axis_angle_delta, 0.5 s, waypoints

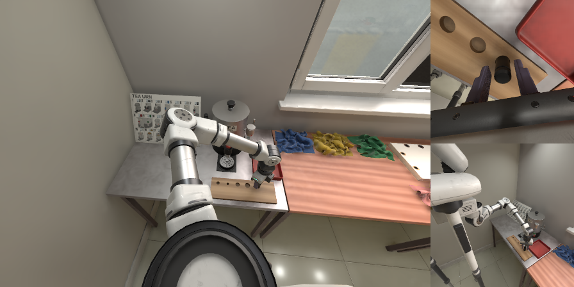R 592 -248 49, 0 0 -100, 65 -76 0, 38. Base. Camera 248 -6 743, 67 -5 -74, -8 -100 0

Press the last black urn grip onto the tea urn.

position: 0.1 0.0 0.0; rotation: 0.02 -0.43 0.90 0.3; gripper: 0.0
base: 0.0 0.0 0.0
